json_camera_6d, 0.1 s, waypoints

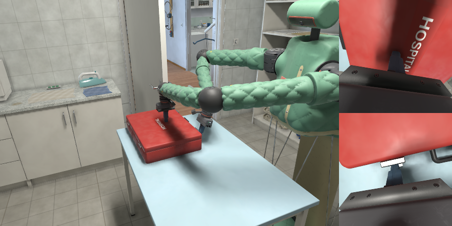R 188 133 1524, -27 92 28, -36 -37 86, 0. L -22 45 1591, 4 91 41, -93 18 -31, 0. Base. Camera 808, -4 -91 -41
{"right": {"position": [0.188, 0.133, 1.524], "rotation": [-0.894, -0.128, -0.429, -0.360, -0.367, 0.858], "gripper": 0.000}, "left": {"position": [-0.022, 0.045, 1.591], "rotation": [0.360, 0.369, -0.857, -0.932, 0.178, -0.315], "gripper": 0.000}, "base": [0.000, 0.000, 0.000]}

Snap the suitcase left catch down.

{"right": {"position": [0.182, 0.134, 1.522], "rotation": [-0.890, -0.143, -0.432, -0.360, -0.361, 0.861], "gripper": 0.000}, "left": {"position": [-0.020, 0.057, 1.597], "rotation": [0.358, 0.378, -0.854, -0.933, 0.187, -0.309], "gripper": 0.000}, "base": [0.000, 0.000, 0.000]}
